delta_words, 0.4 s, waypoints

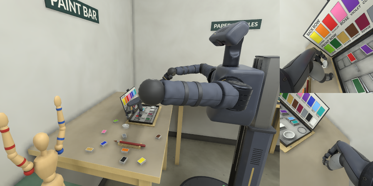R 145 366 1201, -5 100 0, -99 -5 9, 0, tips 14 38 123, 19 48 125, 6 44 68, -10 41 61, -21 40 55. L -43 384 799, -8 99 -15, 99 5 -16, 34, tips 15 -13 124, 15 -80 125, 7 -44 73, -10 -40 64, -22 -40 57. Camera 433, 0 28 96, 100 1 0

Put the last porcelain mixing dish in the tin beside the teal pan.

R down 1 cw 1t500503499i499502500m500500500r500500500l501500501 L left 42 down 14 near 32 tipnear 8 cw 6 tipleft 1 open 1t500500500i500500500m500500500r500500501l500500502
